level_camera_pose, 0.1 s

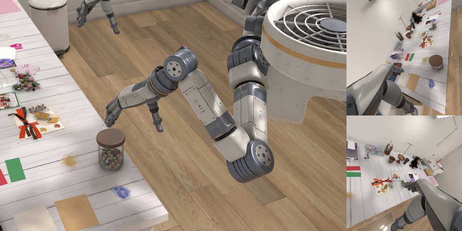R -190 708 1492, 0 100 0, -94 0 34, 96, tips 15 -12 123, 21 106 124, 4 106 125, -13 107 122, -28 104 102. L -54 768 1092, 0 100 4, 96 2 -29, 96, tips 15 12 123, 21 -106 124, 4 -106 125, -13 -107 122, -28 -104 102. Camera 1062, 3 56 83, 100 -5 0
R453677623500600500406500534096t500500500i500500500m500500500r500500500l500500500 L487692523500600504596502471096t500500500i500500500m500500500r500500500l500500500

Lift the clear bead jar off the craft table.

R456679623500600500411500545096 L483695527499599516597505476096
